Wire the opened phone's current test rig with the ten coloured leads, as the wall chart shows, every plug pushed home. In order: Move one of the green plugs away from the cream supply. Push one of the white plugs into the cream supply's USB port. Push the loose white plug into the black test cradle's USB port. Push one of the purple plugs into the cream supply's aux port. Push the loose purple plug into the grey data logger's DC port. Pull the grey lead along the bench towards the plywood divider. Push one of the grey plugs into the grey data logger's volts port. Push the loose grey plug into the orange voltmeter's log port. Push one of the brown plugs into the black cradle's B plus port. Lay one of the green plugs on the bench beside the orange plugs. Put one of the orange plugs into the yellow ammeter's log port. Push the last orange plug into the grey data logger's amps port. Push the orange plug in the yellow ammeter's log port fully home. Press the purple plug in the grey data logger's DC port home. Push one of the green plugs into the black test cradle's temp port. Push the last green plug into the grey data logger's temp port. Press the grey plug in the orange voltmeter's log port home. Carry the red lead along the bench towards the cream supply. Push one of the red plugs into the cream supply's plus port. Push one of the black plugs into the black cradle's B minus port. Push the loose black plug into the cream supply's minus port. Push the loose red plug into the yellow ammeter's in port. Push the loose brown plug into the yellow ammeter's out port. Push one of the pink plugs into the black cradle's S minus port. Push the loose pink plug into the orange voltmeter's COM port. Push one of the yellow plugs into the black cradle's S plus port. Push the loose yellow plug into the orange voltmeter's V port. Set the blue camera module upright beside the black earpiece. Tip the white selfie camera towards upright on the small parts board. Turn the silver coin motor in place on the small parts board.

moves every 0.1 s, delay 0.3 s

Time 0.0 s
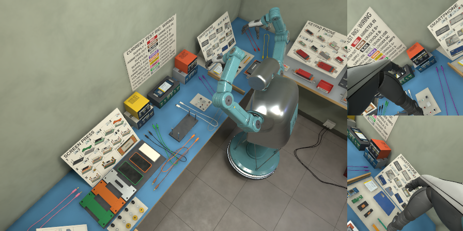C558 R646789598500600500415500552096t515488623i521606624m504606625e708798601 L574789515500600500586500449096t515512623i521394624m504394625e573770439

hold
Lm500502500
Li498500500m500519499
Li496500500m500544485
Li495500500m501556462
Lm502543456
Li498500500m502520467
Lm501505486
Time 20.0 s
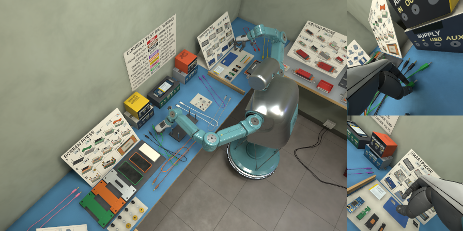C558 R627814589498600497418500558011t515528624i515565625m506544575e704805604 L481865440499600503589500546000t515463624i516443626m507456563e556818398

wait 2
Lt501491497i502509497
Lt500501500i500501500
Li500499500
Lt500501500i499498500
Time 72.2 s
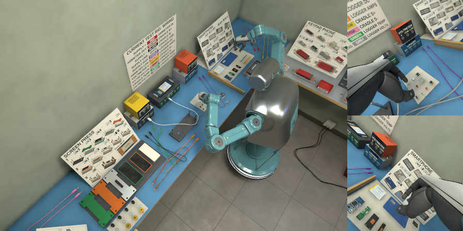C558 R628814589498600497418500558011t515528624i515565625m506544575e704805604 L560844490520597515564499423015t515474625i515432626m506457574e561809392

Lt499502501i499498501m500500501
hold
Li499497501m500500501
L500501504501497500500
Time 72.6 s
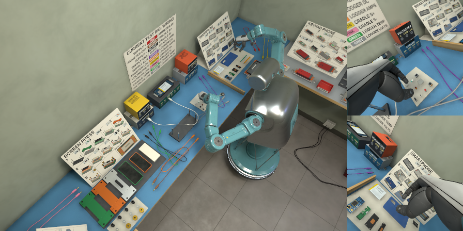C558 R627814589498600497418500558011t515528624i515565625m506544575e704805604 L560844491520597516564500423006t516469624i516438624m506457573e561809391

L501503512503493500500t500501500
L502505525505485499500
L503508537508477498500
L503510546510472498500e483486552
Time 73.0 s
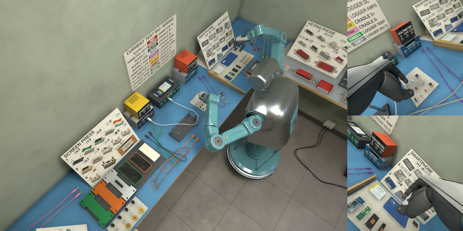C558 R627814589498600497418500558011t515528624i515565625m506544575e704805604 L560844492520596518566500425010t515471625i515435625m506457574e561809393

L504511551511469498500
L505511553511468498500
L505511554512468498500
L505510554512468498500
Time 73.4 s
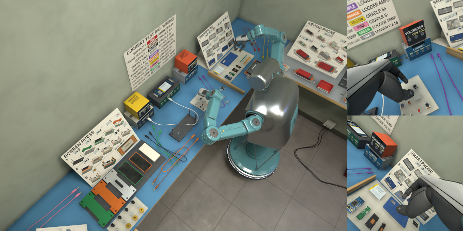C558 R627814589498600497418500558011t515528624i515565625m506544575e704805604 L560847509513593534587505452011t515472624i515435625m506457574e554804413

L505511554512468498500
L505511553511468499500
L505511551511469499500
L505509544509473499500
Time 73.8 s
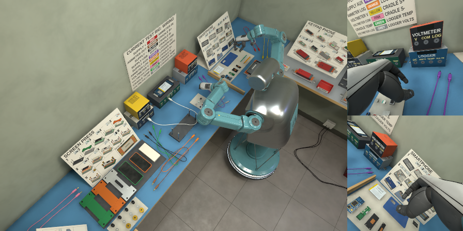C558 R627814589498600497418500558011t515528624i515565625m506544575e704805604 L562852532497586551600506497011t515472624i515435625m506457574e554805448

L504507532507480499500
L502504519504488499500
L501502508502495500500
hold
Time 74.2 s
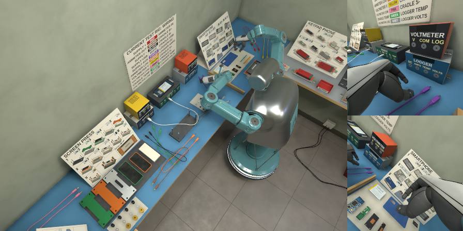C558 R628814589498600497418500558011t515528624i515565625m506544575e704805604 L563856553474578557592501540011t515472624i515435625m506457574e565811474

hold
hold
L496503504
L494507509e501513504
